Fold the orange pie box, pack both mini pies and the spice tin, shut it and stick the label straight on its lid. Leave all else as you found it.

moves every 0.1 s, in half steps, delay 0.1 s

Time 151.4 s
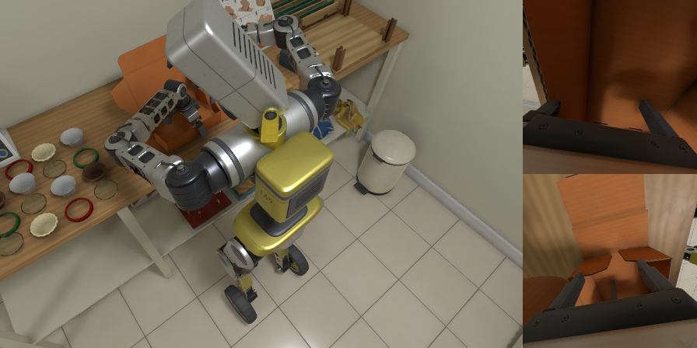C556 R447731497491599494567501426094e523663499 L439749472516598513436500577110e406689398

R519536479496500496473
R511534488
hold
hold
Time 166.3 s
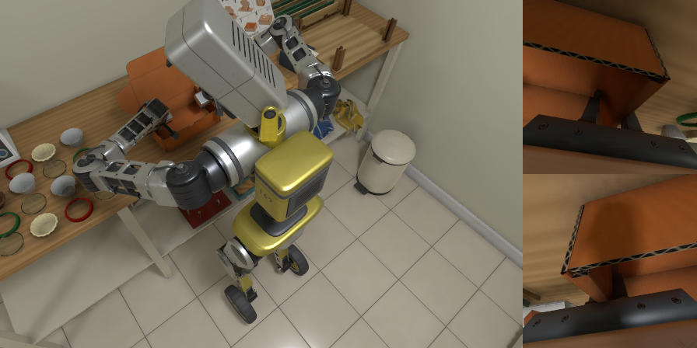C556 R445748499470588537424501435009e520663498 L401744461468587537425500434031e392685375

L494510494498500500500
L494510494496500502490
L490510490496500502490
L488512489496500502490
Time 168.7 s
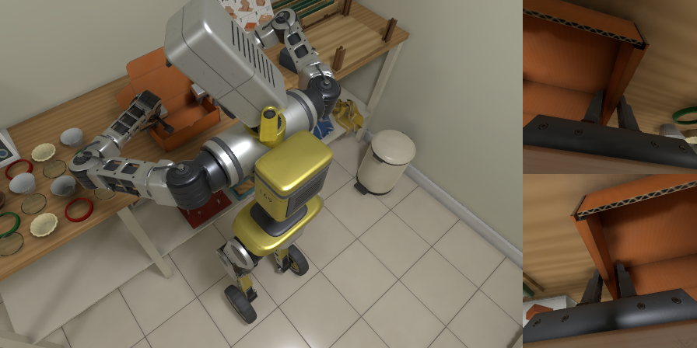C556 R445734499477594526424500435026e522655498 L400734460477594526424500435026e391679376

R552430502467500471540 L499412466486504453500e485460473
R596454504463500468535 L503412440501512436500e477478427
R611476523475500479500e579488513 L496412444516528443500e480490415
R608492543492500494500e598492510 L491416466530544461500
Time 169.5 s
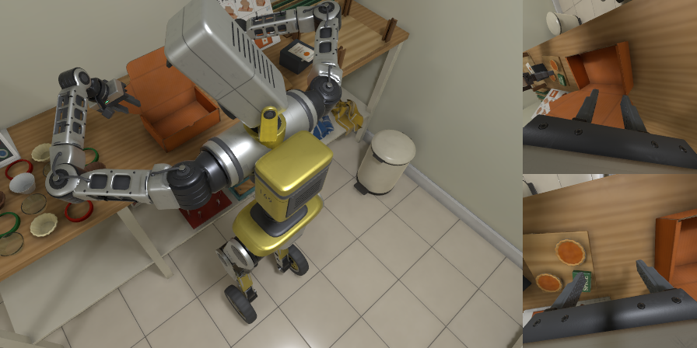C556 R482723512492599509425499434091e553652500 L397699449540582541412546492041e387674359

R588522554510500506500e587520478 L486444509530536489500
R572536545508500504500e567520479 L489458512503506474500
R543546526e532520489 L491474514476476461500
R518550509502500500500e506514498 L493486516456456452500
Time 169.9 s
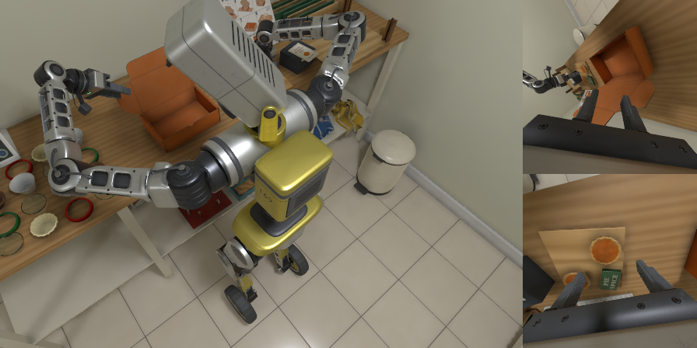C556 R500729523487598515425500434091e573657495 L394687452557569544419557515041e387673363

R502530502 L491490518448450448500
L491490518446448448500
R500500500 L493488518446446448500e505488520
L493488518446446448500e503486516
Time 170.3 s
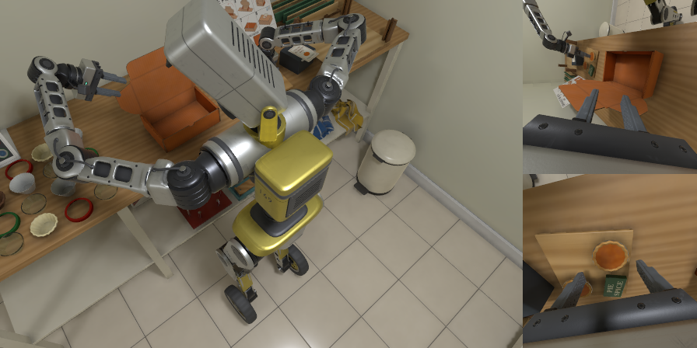C556 R500734523487598516425500434091e574658495 L392685456567561542452579461041e388671371

L491488520448448448500
L491488522448448446500
R498500500 L493488522446448446500
L491488520446446448500
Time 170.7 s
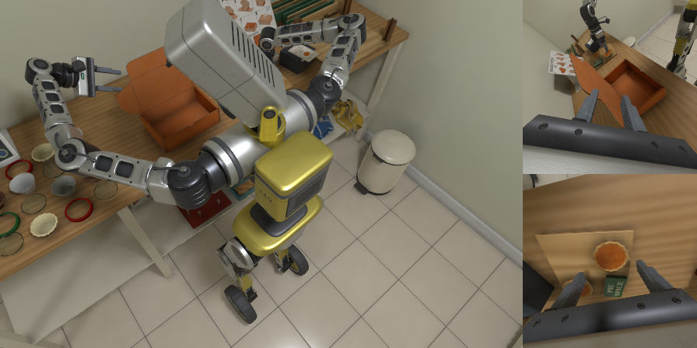C556 R500734523487598516425500434091e574658495 L390682461572550548514557419041e389669375

L489488520448448448500
L489490520450450450500
L491492518458458458500e496492494
L493492514467468467500
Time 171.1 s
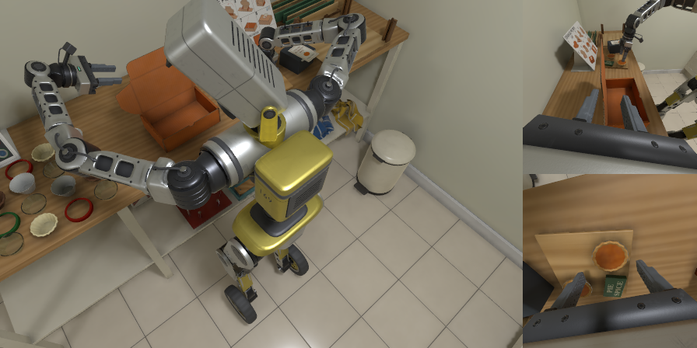C556 R500734523487598516425500434091e574658495 L388679465570543557558513419041e389669375

L496494508481480481500
L498500502492492494500
hold
hold
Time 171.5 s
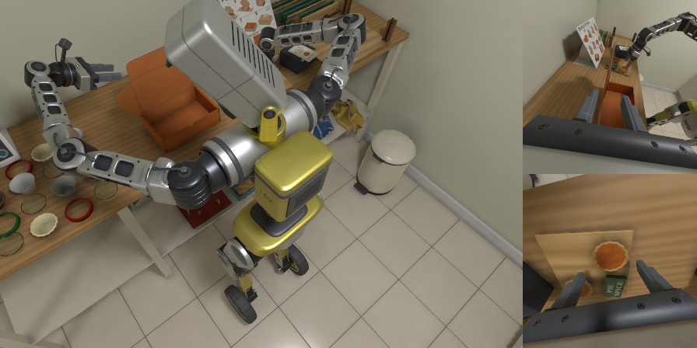C556 R500734523487598516425500434091e574658495 L387679466568542559566500425041e389668374

hold
hold
hold
R502498498 L502498498
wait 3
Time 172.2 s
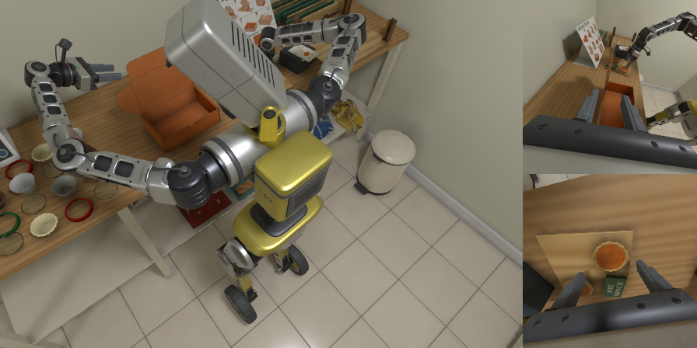C556 R501734523487598516425500434091e574658495 L388678466568542559565500424041e389668373

R502522498 L500500500
R502542496500502502500
R500546496
R500540496
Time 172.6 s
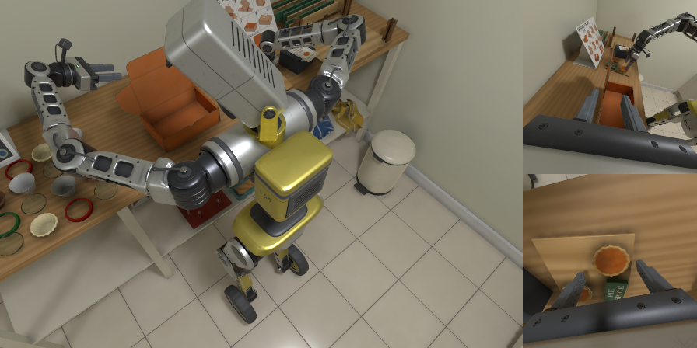C556 R501740523486598516424500435091e573660496 L388678466568542559565500424041e389668373

R502534498
R502524500
R500512500
hold
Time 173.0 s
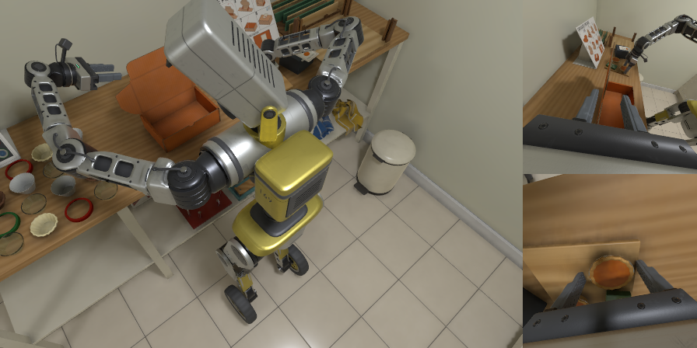C556 R501746522486598516424500435091e572662496 L388678466568542559565500424041e389668373

hold
R500500500500500500497
R500500500500500500496
hold
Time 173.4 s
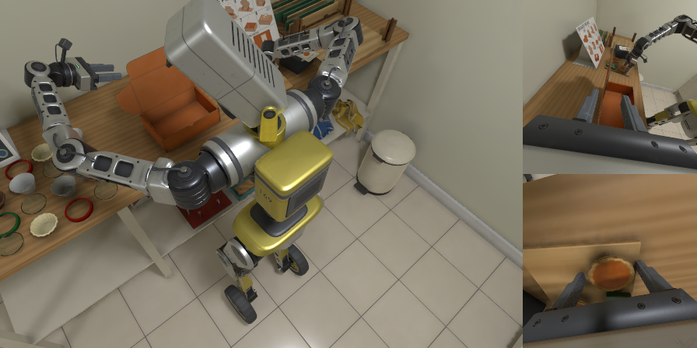C556 R501746522486598516424500435088e572662496 L388678466568542559565500424041e389668373

R500500500500500500497
hold
R500500500500500500497
hold
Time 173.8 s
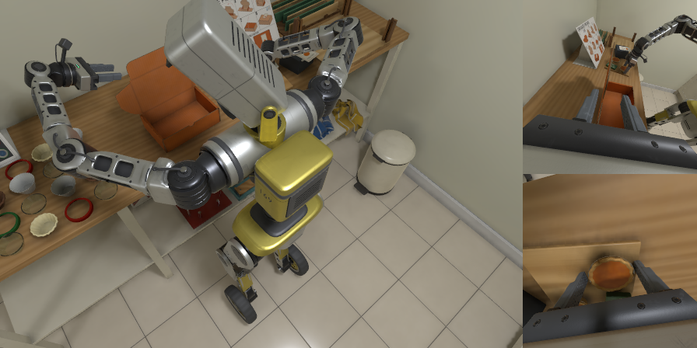C556 R501746522486598516424500435084e572662496 L388678466568542559565500424041e389668373

R500500500500500500497
hold
R500500500500500500497
hold
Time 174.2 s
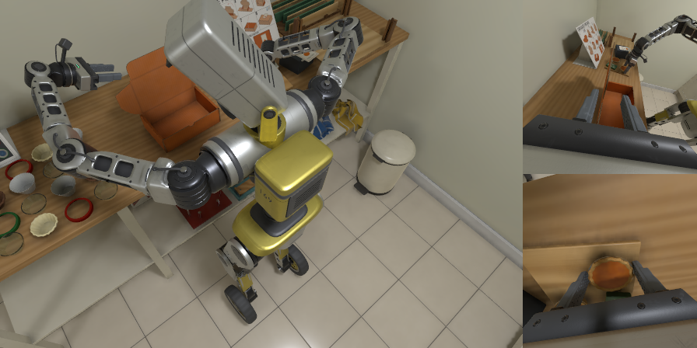C556 R501746522486598516424500435078e572662496 L388678466568542559565500424041e389668373

R500500500500500500497
hold
hold
hold
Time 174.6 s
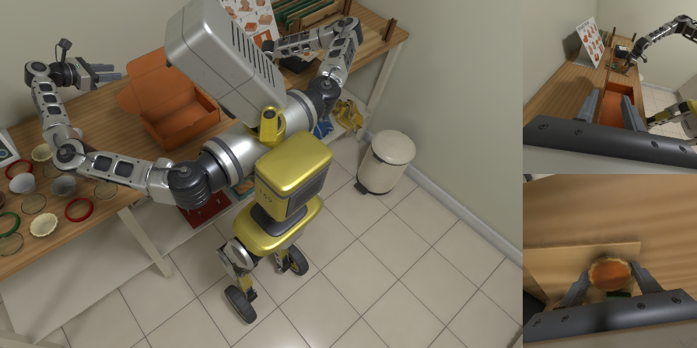C556 R501746522486598516424500435073e572662496 L388678466568542559565500424041e389668373

hold
R500474500
R492446496
R465434480e488476503
R435436465e455468514
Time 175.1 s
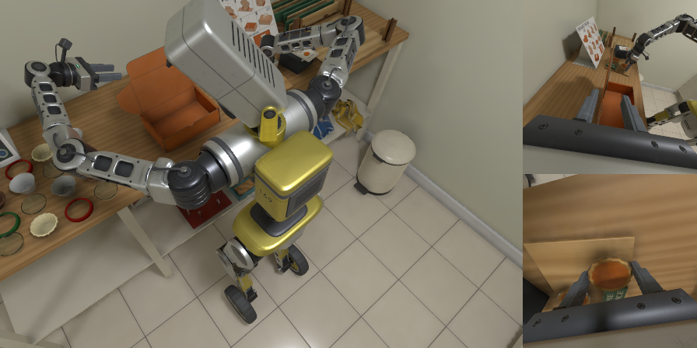C556 R499739521486598516424500435073e573661496 L388678466568542559565500424041e389668373

R410446452e425470521
R396458443e407470520
R392462441
R392464441
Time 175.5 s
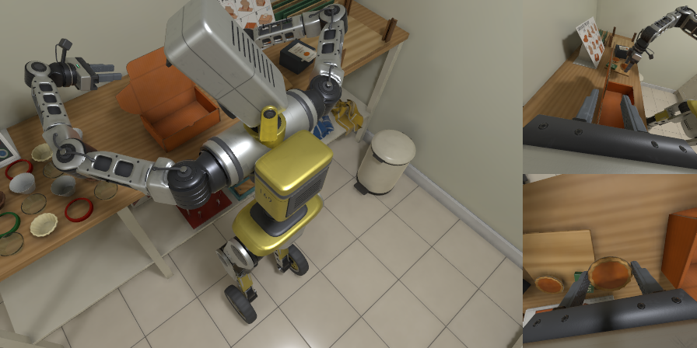C556 R479728511486598516424500435073e558654499 L388679466568542559565500424041e389668373

R393476437
R391488433e386488491
R391494431500500500500e383492481
R393498431e385498471
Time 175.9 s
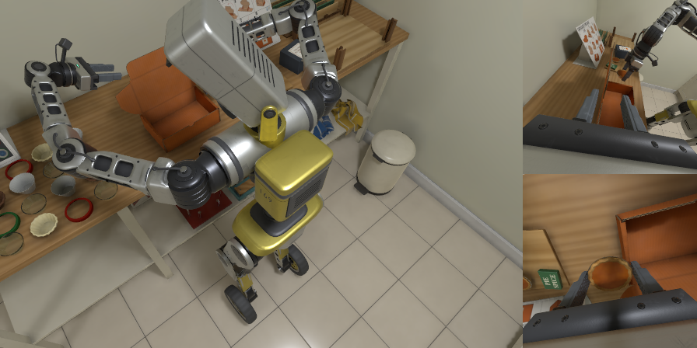C556 R455723497487598516424500435073e534650500 L388678466568542559565500424041e389668373

R393502429e386504461
R391502429e388508451
R391502429e390516441
R395506433e399522434
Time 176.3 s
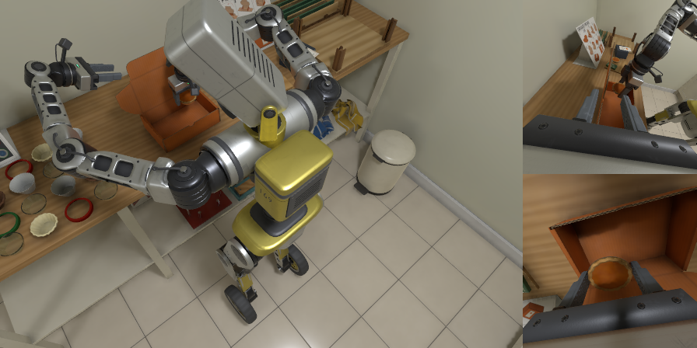C556 R430723481487598516424501435073e508651491 L388678466568542559565500424041e389668373

R412528448e417536438
R433552469e440546449
R460574494e463550466
R482584509
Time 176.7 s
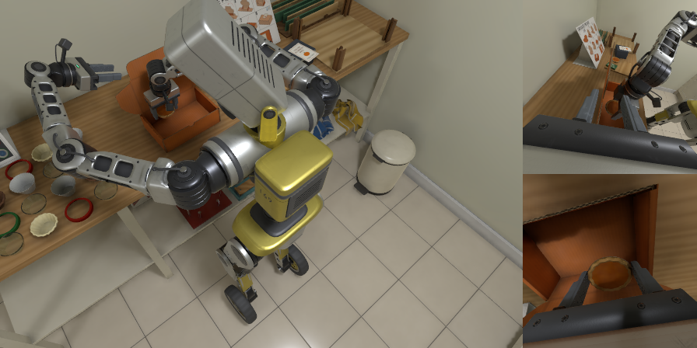C556 R413731471487598516424500435073e489658478 L388678466568542559565500424041e389668373

R495572512
R500554506
R500536502
R500524500
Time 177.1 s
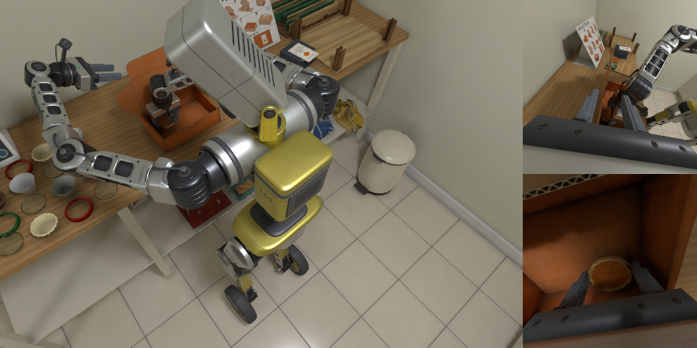C556 R411746473487598516424500435073e486668475 L388678466568542559565500424041e389668373

R500514500
R500506500500500500512
hold
hold
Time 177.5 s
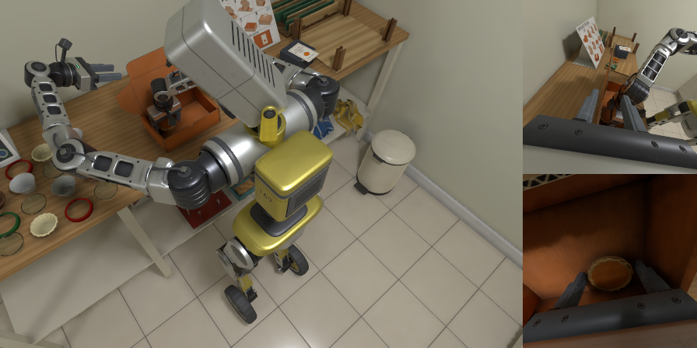C556 R411749472487598516424500435085e486671474 L388678466568542559565500424041e389668373

hold
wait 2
R502472502
R502438500
R504410496e511440515 Le500502500
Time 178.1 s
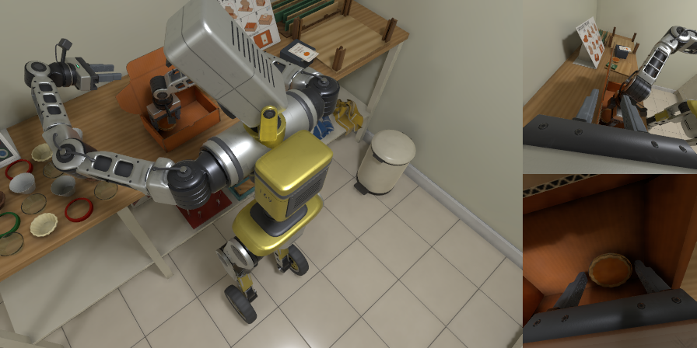C556 R411744473486598516424500435085e486669475 L388678466568542559565500424041e389668373

R514398495500500500505e519430519
R537418514e539444536
R560450539e558460551
R578478559e578472559
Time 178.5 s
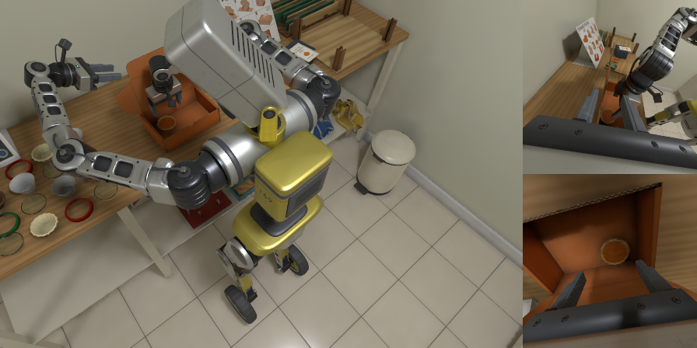C556 R419725476486598516424500435090e495654483 L388678465568542559565500424041e389668373

R589492570e588480560
R593498574e592488554
R593500574e594492546
R595500574e596494538
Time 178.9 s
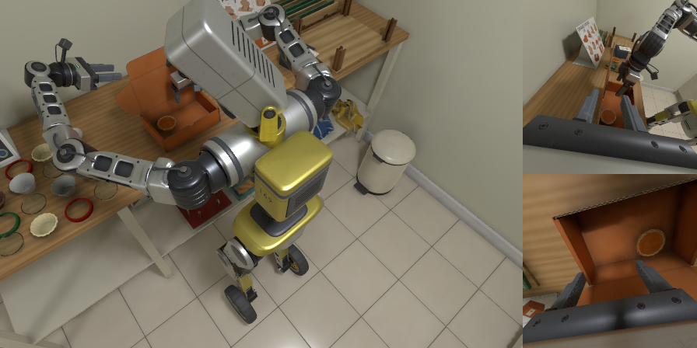C556 R440723492486598516424500435090e516651495 L388678466568542559565500424041e389668373

R593498574
R595498574
R595498576
R593500578e594506508
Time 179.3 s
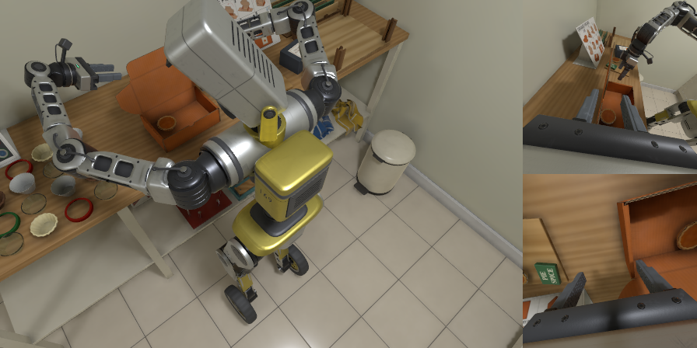C556 R458723506486598516424500435090e533651500 L388678466568542559565500424041e389668373

R589500580e582506502
R587502582e574508497
R584506586e564512495
R582506586e558514493
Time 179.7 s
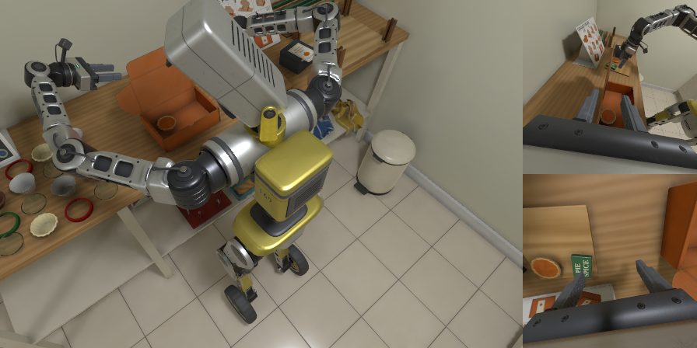C556 R478723524486598516424500435090e553653500 L388678466568542559565500424041e389668373

R582506586e548514492
R582504586e540512492
R580506584e530510493
R575516577
